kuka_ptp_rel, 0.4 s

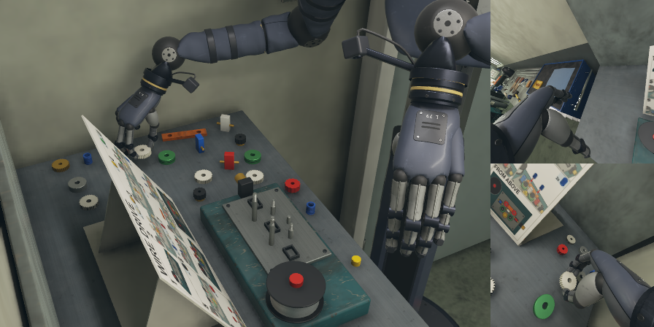R joints -38 10 66 92 62 -54 -40, 94 -627 932, 0 0 -100, 84 -54 0, 32, tips 15 24 124, 24 71 125, 6 71 125, -10 42 57, -22 41 51. L joints 94 7 -94 101 -124 89 -85, 503 -78 1239, 0 0 -100, -100 0 0, 96, tips 15 12 123, 21 -106 124, 4 -106 125, -13 -107 122, -28 -104 102. Torso joints 931. Camera 1074 -125 1739, -76 -20 -62, -26 97 0

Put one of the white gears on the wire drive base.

R: PTP_REL {A1 -3.29, A2 -3.14, A3 -2.90, A4 15.01, A5 0.50, A6 -6.64, A7 0.19}
R: GRIP(16.5)
R: SET_thumb({thumb_x 1.4, thumb_y 3.8, thumb_z -0.9})
R: SET_index({index_x -0.6, index_y -1.4, index_z -0.9})
R: SET_middle({middle_x 0.1, middle_y -2.0, middle_z -0.8})
R: SET_ring({ring_x -0.8, ring_y 1.4, ring_z -1.3})
L: PTP_REL {A1 -0.06, A2 -0.10, A3 -0.07, A4 -0.04, A5 -0.08, A6 0.00, A7 0.07}
